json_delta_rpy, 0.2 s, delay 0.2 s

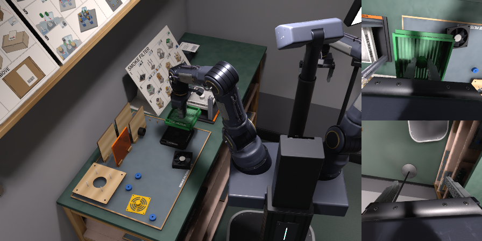R 361 -105 274, 0 0 -100, 0 100 0, 110. L 200 456 171, -1 0 -100, -97 25 1, 25. Base. Camera -1021 200 1345, 70 15 -70, 15 -99 -7

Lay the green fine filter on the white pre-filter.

{"left": {"position": {"x": 44.5, "y": -12.2, "z": 15.6}, "grip": 0.00}}
